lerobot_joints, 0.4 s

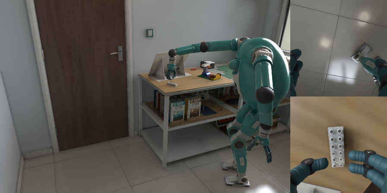R joints 94 36 -73 48 87 -84 -27, 637 -170 847, -1 -1 -100, 51 86 -2, 31, tips 0 -25 130, 12 23 131, -12 23 131. L joints 25 71 -111 106 -21 -38 -107, -7 395 521, 0 -1 -100, 67 -75 1, 126, tips 0 75 145, 12 -74 147, -12 -74 147. Torso joints 448. Base. Camera 538 1809 1480, 16 -91 -38, -99 -17 0
{"right_j1.pos": 94.2, "right_j2.pos": 35.6, "right_j3.pos": -73.4, "right_j4.pos": 48.2, "right_j5.pos": 86.7, "right_j6.pos": -83.9, "right_j7.pos": -27.4, "right_grip.pos": 25, "right_thumb_x.pos": 0.0, "right_thumb_y.pos": -25.0, "right_thumb_z.pos": 129.9, "right_index_x.pos": 11.5, "right_index_y.pos": 23.4, "right_index_z.pos": 130.7, "right_middle_x.pos": -11.5, "right_middle_y.pos": 23.2, "right_middle_z.pos": 130.7, "left_j1.pos": 25.1, "left_j2.pos": 70.6, "left_j3.pos": -111.4, "left_j4.pos": 106.4, "left_j5.pos": -21.2, "left_j6.pos": -38.3, "left_j7.pos": -106.8, "left_grip.pos": 100, "left_thumb_x.pos": 0.0, "left_thumb_y.pos": 75.1, "left_thumb_z.pos": 145.5, "left_index_x.pos": 11.5, "left_index_y.pos": -74.0, "left_index_z.pos": 146.6, "left_middle_x.pos": -11.5, "left_middle_y.pos": -74.0, "left_middle_z.pos": 146.6, "t1.pos": 448.3, "forward.pos": 0.0, "left.pos": 0.0, "turn_left.pos": 0.0}

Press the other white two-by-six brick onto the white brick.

{"right_j1.pos": 91.2, "right_j2.pos": 34.4, "right_j3.pos": -73.3, "right_j4.pos": 47.3, "right_j5.pos": 85.4, "right_j6.pos": -81.0, "right_j7.pos": -28.6, "right_grip.pos": 25, "right_thumb_x.pos": 0.0, "right_thumb_y.pos": -25.6, "right_thumb_z.pos": 129.9, "right_index_x.pos": 11.5, "right_index_y.pos": 22.9, "right_index_z.pos": 130.8, "right_middle_x.pos": -11.5, "right_middle_y.pos": 23.1, "right_middle_z.pos": 131.4, "left_j1.pos": 25.1, "left_j2.pos": 70.6, "left_j3.pos": -111.4, "left_j4.pos": 106.4, "left_j5.pos": -21.2, "left_j6.pos": -38.2, "left_j7.pos": -106.8, "left_grip.pos": 100, "left_thumb_x.pos": 0.0, "left_thumb_y.pos": 75.1, "left_thumb_z.pos": 145.4, "left_index_x.pos": 11.5, "left_index_y.pos": -74.0, "left_index_z.pos": 146.6, "left_middle_x.pos": -11.5, "left_middle_y.pos": -74.0, "left_middle_z.pos": 146.6, "t1.pos": 448.2, "forward.pos": 0.0, "left.pos": 0.0, "turn_left.pos": 0.0}
